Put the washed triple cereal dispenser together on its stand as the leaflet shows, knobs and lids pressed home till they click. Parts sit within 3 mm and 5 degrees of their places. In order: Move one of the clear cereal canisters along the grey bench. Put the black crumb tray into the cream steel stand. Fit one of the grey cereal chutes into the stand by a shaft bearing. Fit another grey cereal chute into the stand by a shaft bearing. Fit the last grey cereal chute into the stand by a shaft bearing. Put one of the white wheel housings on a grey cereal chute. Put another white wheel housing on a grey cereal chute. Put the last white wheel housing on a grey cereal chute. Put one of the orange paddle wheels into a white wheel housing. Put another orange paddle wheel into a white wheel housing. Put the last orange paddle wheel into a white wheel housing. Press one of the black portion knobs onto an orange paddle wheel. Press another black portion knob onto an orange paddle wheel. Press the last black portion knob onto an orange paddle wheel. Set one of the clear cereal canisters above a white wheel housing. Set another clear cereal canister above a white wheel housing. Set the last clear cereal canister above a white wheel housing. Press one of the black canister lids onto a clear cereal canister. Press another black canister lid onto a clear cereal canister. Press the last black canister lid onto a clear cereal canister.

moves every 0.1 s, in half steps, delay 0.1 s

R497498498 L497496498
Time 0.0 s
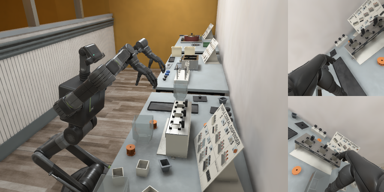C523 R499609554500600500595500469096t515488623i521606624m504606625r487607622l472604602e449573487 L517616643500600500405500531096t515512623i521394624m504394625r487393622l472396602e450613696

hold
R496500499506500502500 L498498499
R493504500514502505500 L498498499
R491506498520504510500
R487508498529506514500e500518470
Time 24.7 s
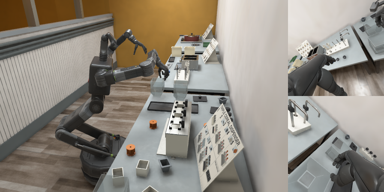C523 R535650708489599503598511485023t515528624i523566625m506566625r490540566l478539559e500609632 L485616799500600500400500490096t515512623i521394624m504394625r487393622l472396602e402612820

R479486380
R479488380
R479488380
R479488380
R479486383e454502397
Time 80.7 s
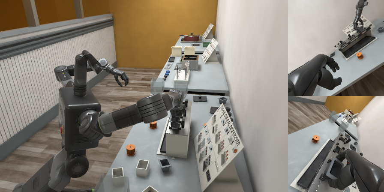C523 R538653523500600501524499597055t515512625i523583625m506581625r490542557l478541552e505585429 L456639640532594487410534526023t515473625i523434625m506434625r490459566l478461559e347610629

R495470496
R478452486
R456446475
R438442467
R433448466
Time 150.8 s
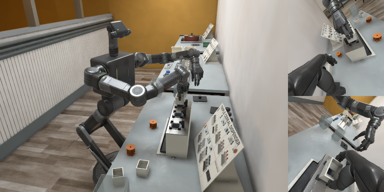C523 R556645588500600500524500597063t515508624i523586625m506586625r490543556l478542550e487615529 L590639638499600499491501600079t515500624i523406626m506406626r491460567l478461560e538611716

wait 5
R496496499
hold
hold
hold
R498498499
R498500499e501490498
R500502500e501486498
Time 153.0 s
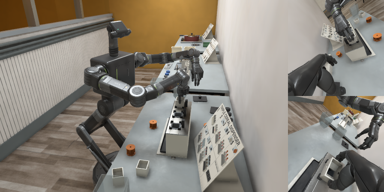C523 R556651588500600500524500597063t515508624i523586625m506586625r490543556l478542550e486616528 L590639638499600498491501600079t515500624i523406626m506406626r491460567l478461560e538610716

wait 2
Rt501507500i500496500m500496500
Rt500499500i500499500m500499500
Ri500501500m500501500
Rt500499500i500502500m500502500
Rt500499500i500503500m500503500
Rt500498500i500503500m500503500
Rt500493500i500506500m500506500r500500503l500499503
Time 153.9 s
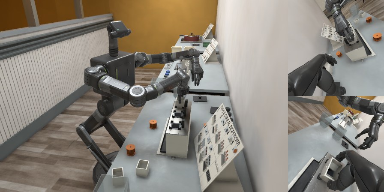C523 R556651588500600500524500597069t515506624i523589625m506589625r490543556l478542550e486616528 L590639638499600499491501600079t515500624i523406626m506406626r491460567l478461560e538610716

R497498500t500494500r500499504
Rm500503500r500498507l501498506
Rl501499503
Rr500500503
Rr500500502l500500502
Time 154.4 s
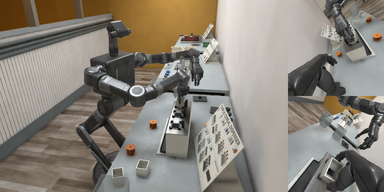C523 R556651588500600500524500597080t515499624i523594625m506594625r490541564l478540557e486616528 L590639638499600498491501600079t515500624i523406626m506406626r491460567l478461560e538610716

Rr500500502
Rr500500502
Rr500500502l500500502
R497494500m500501500
R497482500l501500501
R497464498
R491436488
R483420475
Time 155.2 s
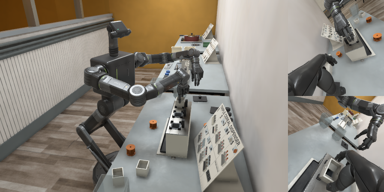C523 R556646588500600500524500597080t515499624i523594625m506595625r490541566l479540559e487613527 L590639638499600498491501600079t515500624i523406626m506406626r491460567l478461560e538610716

R466436448
R450466419e456492435
R439490401e441504425
R438496399e438508429
R440498403e436510438
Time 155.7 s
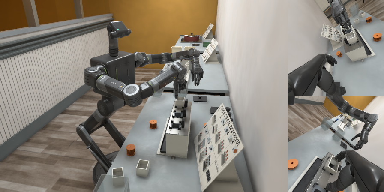C523 R546636571500600500524500597080t515499624i523594625m506595625r490541566l479540559e475611512 L590639638499600498491501600079t515500624i523406626m506406626r491460567l478461560e538610716

R441500405
R440502403
R439504401
R441508402
R441514405
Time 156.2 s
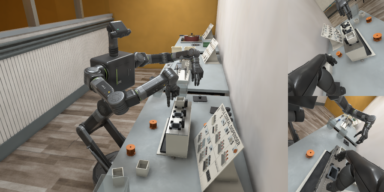C523 R533636548500600500524500597080t515499624i523594625m506595625r490541566l479540559e461613500 L590639639499600498491501600079t515500624i523406626m506406626r491460567l478461560e538610716

R441522405e429506465
R442526407500498500500e430504471
R443532406
R443538406
R445546410
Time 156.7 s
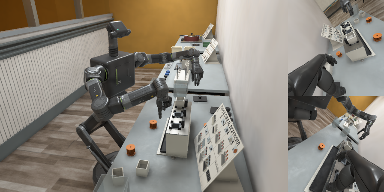C523 R517643521501600500523499597080t515499624i523594625m506595625r490541566l479540559e440616491 L590639638499600498491501600079t515500624i523406626m506406626r491460567l478461560e538610716

R445548412
R447550414
R445552412
R447552414e462502494
R447554414e466500495
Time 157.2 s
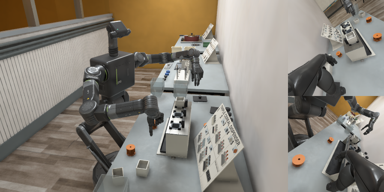C523 R505655501500600501523499597080t515499624i523594625m506595625r490541566l479540559e429619489 L590639638499600498491501600079t515500624i523406626m506406626r491460567l478461560e538610716

R448552415
R449554418499498502500
R456562428
R464570444
R479564467
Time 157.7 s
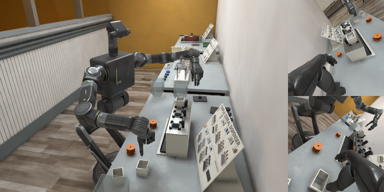C523 R493669480500600501523499597080t515499624i523594625m506595625r490541566l479540559e424621489 L590639638499600499491501600079t515500624i523406626m506406626r491460567l478461560e538610716

R492544487
R498522499
hold
hold
hold
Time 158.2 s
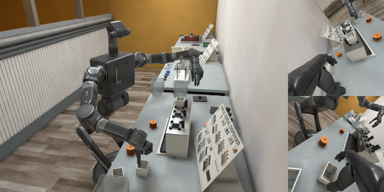C523 R491680475500600500522500597080t515499624i523594625m506595625r490541566l479540559e425624490 L590639638499600499491501600079t515500624i523406626m506406626r491460567l478461560e538610716

hold
hold
hold
R500498500
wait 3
R503510500
R506522499498500499500
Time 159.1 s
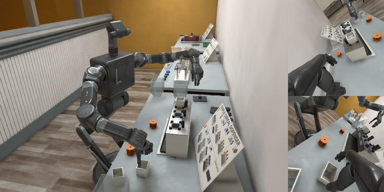C523 R491680475500600500523500597080t515499624i523594625m506595625r490541566l479540559e426624490 L590639638499600499491501600079t515500624i523406626m506406626r491460567l478461560e538610716

R504536501
R502540501
R499538502
R499530502
R497516500
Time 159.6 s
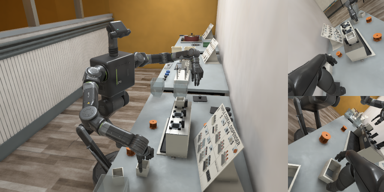C523 R492689475500600500523500597080t515499624i523594625m506595625r490541566l479540559e428627492 L590639638499600499491501600079t515500624i523406626m506406626r491460567l478461560e538610716

R498504499
R498498499
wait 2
Rt500505500i500495500m500495500
hold
Rt500505500i500495500m500495500
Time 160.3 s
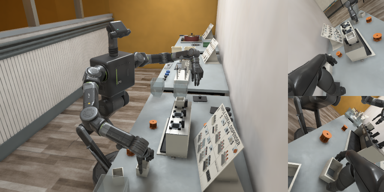C523 R492691475500600500522500597078t515500624i523593625m506594625r490541566l479540559e428628492 L590639638499600499491501600079t515500624i523406626m506406626r491460567l478461560e538610716

Rt500505500i500495500m500495500
Rt500505500i500495500m500495500
Rt500504500i500495500m500495500
Rt499500500i501500500m500499500
Rt500506500i500498500m500498500r500500499
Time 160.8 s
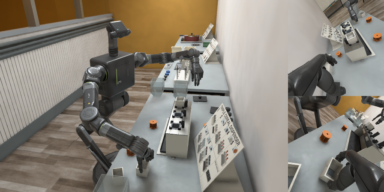C523 R492691475500600500522500597065t515506624i523586625m506586625r490541566l479540559e428628492 L590639638499600499491501600079t515500624i523406626m506406626r491460567l478461560e538610716

Rt501512500i500495500m500496499r500500497l500500498
Rt501516499i499493500m500494499
Rm500493499r500500497l501500497
Rt501515499i499491500m500492499r500500497
Rl501501498
Rr500500497l500500498
Rl500500498
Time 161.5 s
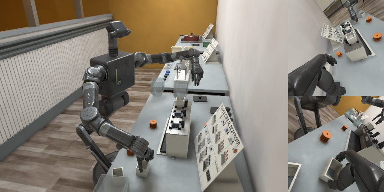C523 R492691475500600500523500597063t515508624i523586625m506586625r490541561l479540555e428628492 L590639638499600499491501600079t515500624i523406626m506406626r491460567l478461560e538610716

R499496502
R499482502r500501497l500501498
R499464502e489482492
R497436510e475472487
R494416528r500501498l500501498e463470486
R491418556e450476490
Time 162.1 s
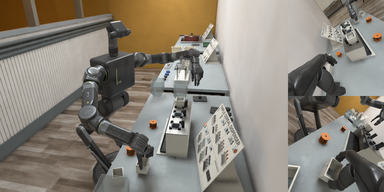C523 R492682477500600499523501597063t515508624i523586625m506586625r490541557l478541552e424624490 L590639638499600499491501600079t515500624i523406626m506406626r491460567l478461560e538611716

R490432582
R496446596503502500500
R508450600503502500500
R524450599
R535452598
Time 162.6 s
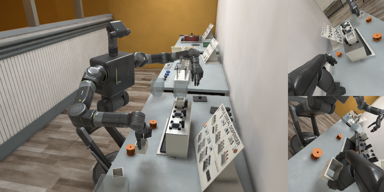C523 R491667496500600499523501597063t515508624i523586625m506586625r490542556l478542551e415621489 L590639638499600499491501600079t515500624i523406626m506406626r491460567l478461560e538610716

R546450593e538496498
R549452588e550494500
R555452588
R558454583
R564454582
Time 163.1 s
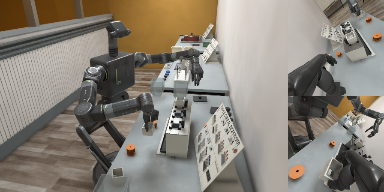C523 R504654521500600500523500597063t515508624i523586625m506586625r490542556l478542551e429621490 L590639638499600499491501600079t515500624i523406626m506406626r491460567l478461560e538610716

R566454579
R569456575500502500500
R572456571e590480526
R580458566e595472533
R583460559
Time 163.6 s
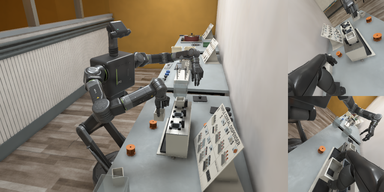C523 R522643541499600500524501597063t515508624i523586625m506586625r490542556l478542551e453617496 L590639638499600499491501600079t515500624i523406626m506406626r491460567l478461560e538610716

R587464554501500498500
R589468548
R581494542
R563522532
R537538517
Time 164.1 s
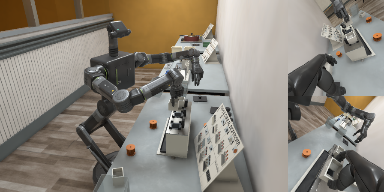C523 R543638553499600500524500597063t515508624i523586625m506586625r490542556l478542551e470612507 L590639639499600499491501600079t515500624i523406626m506406626r491460567l478461560e538610716

R511536506
R498522499
hold
R497498500
R497498500
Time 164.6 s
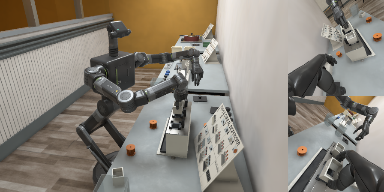C523 R548645555500600500524500597063t515508624i523586625m506586625r490542556l478542551e473615511 L590639638499600499491501600079t515500624i523406626m506406626r491460567l478461560e538610716

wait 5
R496496499
hold
hold
hold
R498500499
R500502500
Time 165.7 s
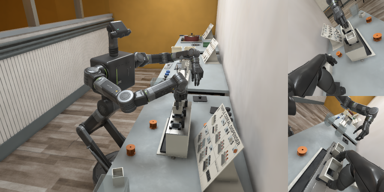C523 R547645555500600500524500597063t515508624i523586625m506586625r490542556l478542551e473615511 L590639638499600498491501600079t515500624i523406626m506406626r491460567l478461560e538610716

R502504501
R502504501
R500506500
R498508499
R496514499
